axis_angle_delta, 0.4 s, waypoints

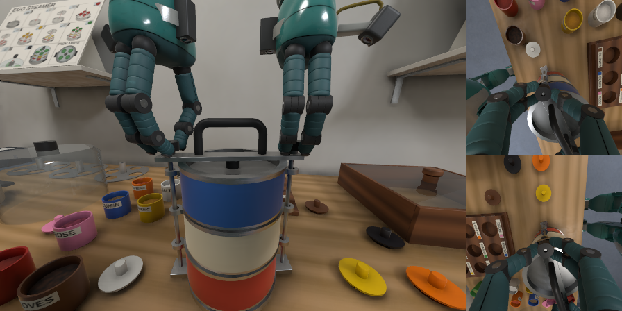R 407 -32 199, -1 0 -100, -100 3 1, 16, tips 0 -17 145, 12 16 147, -12 16 146. L 377 120 200, -1 1 -100, 96 -27 -1, 16, tips 0 17 145, 12 -16 147, -12 -15 147. Base. Head 9 14. Camera 201 14 229, 96 14 -25, 15 -99 0

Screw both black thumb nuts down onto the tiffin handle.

right position: -0.1 -0.1 0.1; rotation: -0.02 0.00 -1.00 27.8; gripper: 0.1; thumb: 0.0 0.9 -0.4; index: 0.0 -0.8 -0.3; middle: 0.0 -0.6 -0.2
left position: 0.0 -0.2 0.0; rotation: 0.00 0.00 -1.00 28.4; gripper: 0.1; thumb: 0.0 -1.0 -0.3; index: 0.0 0.8 -0.3; middle: 0.0 0.8 -0.3
base: 0.0 0.0 0.0
head: 0.1 0.0
